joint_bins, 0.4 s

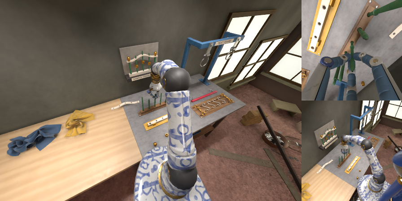R joints 7 34 3 82 -2 63 -15, 584 -49 157, 0 -1 -100, 98 20 0, 6, tips 0 -10 146, 10 6 147, -9 5 147. Torso joints 503. Base. Camera 18 131 728, 67 -17 -72, -24 -97 0

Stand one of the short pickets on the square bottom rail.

129 104 128 151 129 129 127 0 128 128 128 128 128 128 128 128 128 128 128 128 128
